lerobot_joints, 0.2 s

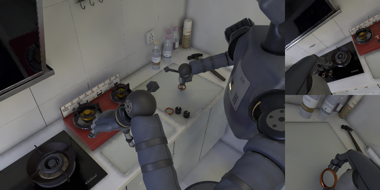R joints -35 42 8 108 5 -87 114, 235 -537 68, 1 -1 -100, -20 -98 0, 43, tips 15 15 124, 24 72 125, 6 73 125, -10 42 56, -22 41 51. L joints 63 46 -46 123 61 -91 38, 494 150 435, 0 0 -100, -91 41 0, 96, tips 15 12 123, 21 -106 124, 4 -106 125, -13 -107 122, -28 -104 102. Torso joints 875. Base. Camera 357 603 1026, 8 -73 -67, -100 -8 -3
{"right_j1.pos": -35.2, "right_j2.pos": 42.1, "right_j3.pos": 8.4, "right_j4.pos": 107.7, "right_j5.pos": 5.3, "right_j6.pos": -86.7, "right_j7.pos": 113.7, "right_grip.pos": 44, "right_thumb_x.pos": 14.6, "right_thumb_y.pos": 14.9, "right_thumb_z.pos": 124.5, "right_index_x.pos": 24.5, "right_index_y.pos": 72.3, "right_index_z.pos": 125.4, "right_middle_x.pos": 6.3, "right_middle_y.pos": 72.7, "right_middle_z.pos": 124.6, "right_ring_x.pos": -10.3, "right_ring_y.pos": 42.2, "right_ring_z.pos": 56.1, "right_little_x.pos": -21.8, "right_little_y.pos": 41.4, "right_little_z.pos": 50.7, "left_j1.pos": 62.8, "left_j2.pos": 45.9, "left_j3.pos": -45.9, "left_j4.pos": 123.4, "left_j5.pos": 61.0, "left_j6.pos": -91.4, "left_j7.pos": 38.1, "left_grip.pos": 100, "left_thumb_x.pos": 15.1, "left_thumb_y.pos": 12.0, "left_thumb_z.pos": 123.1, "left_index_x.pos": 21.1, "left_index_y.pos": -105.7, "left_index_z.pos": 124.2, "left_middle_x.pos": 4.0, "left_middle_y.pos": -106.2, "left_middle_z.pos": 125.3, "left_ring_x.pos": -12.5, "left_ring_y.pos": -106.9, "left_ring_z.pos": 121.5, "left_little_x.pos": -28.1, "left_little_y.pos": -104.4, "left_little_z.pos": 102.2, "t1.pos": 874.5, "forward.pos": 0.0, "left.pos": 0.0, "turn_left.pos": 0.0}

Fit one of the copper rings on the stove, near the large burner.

{"right_j1.pos": -29.1, "right_j2.pos": 43.2, "right_j3.pos": 1.6, "right_j4.pos": 110.0, "right_j5.pos": 3.1, "right_j6.pos": -88.5, "right_j7.pos": 110.4, "right_grip.pos": 29, "right_thumb_x.pos": 15.8, "right_thumb_y.pos": 30.2, "right_thumb_z.pos": 122.4, "right_index_x.pos": 23.1, "right_index_y.pos": 61.9, "right_index_z.pos": 123.4, "right_middle_x.pos": 6.2, "right_middle_y.pos": 66.5, "right_middle_z.pos": 122.9, "right_ring_x.pos": -10.5, "right_ring_y.pos": 42.4, "right_ring_z.pos": 56.1, "right_little_x.pos": -21.2, "right_little_y.pos": 40.6, "right_little_z.pos": 51.1, "left_j1.pos": 62.8, "left_j2.pos": 46.0, "left_j3.pos": -45.9, "left_j4.pos": 123.4, "left_j5.pos": 61.0, "left_j6.pos": -91.4, "left_j7.pos": 38.1, "left_grip.pos": 100, "left_thumb_x.pos": 15.1, "left_thumb_y.pos": 12.0, "left_thumb_z.pos": 123.1, "left_index_x.pos": 21.1, "left_index_y.pos": -105.7, "left_index_z.pos": 124.2, "left_middle_x.pos": 4.0, "left_middle_y.pos": -106.2, "left_middle_z.pos": 125.3, "left_ring_x.pos": -12.5, "left_ring_y.pos": -106.9, "left_ring_z.pos": 121.5, "left_little_x.pos": -28.1, "left_little_y.pos": -104.4, "left_little_z.pos": 102.2, "t1.pos": 874.6, "forward.pos": 0.0, "left.pos": 0.0, "turn_left.pos": 0.0}
